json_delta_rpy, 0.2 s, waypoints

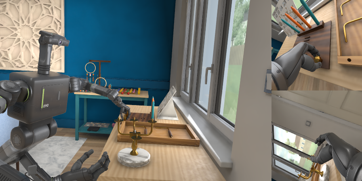R 582 -278 169, 11 90 42, 99 -15 5, 50, tips 15 14 125, 24 79 125, 6 79 125, -10 40 66, -21 39 59. L 297 582 44, 0 0 -100, -65 -76 0, 22, tips 15 -28 124, 24 -64 125, 6 -66 125, -10 -40 59, -21 -40 54. Base. Camera 939 -850 499, -36 92 -14, 93 37 5

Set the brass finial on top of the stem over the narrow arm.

{"right": {"position": {"x": -0.1, "y": -0.1, "z": 0.0}, "rotation": {"roll": -0.1, "pitch": 0.1, "yaw": 0.0}, "thumb": {"thumb_x": 0.1, "thumb_y": 0.1, "thumb_z": 0.0}, "index": {"index_x": 0.0, "index_y": 0.1, "index_z": 0.0}, "middle": {"middle_x": 0.0, "middle_y": -0.2, "middle_z": 0.0}, "ring": {"ring_x": 0.0, "ring_y": 0.7, "ring_z": -0.4}, "little": {"little_x": 0.3, "little_y": 0.0, "little_z": 0.0}}, "left": {"position": {"x": 0.3, "y": -0.5, "z": 3.2}, "rotation": {"roll": -0.1, "pitch": 0.0, "yaw": 0.0}, "grip": 0.08, "thumb": {"thumb_x": 2.1, "thumb_y": -11.5, "thumb_z": -2.9}, "index": {"index_x": -0.9, "index_y": 4.7, "index_z": -0.6}, "middle": {"middle_x": 0.0, "middle_y": 6.0, "middle_z": -1.9}, "ring": {"ring_x": -0.1, "ring_y": 0.0, "ring_z": -1.3}, "little": {"little_x": 0.2, "little_y": 0.1, "little_z": -0.7}}, "base": {"forward": 0.0, "left": 0.1, "turn_left": 0.0}}
